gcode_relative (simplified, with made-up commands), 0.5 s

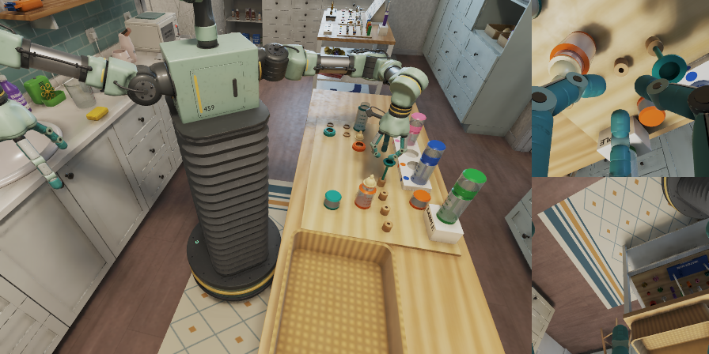R 321 -469 392, 0 0 -100, 0 100 0, 142, tips 0 -82 147, 71 41 147, -71 41 147. L 411 456 200, 0 0 -100, -76 65 0, 30, tips 0 22 146, 20 -11 146, -20 -12 146. Base. Camera 930 -204 780, -67 29 -68, 40 92 0

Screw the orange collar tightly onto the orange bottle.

T1 G91 G1 X0.1 Y-0.2 Z-0.1
T2 G91 G1 X0.1 Y-0.3 Z0.1 A0.0 B0.0 C0.0 S29.7
M100 (base) 70.8 -37.2 12.6
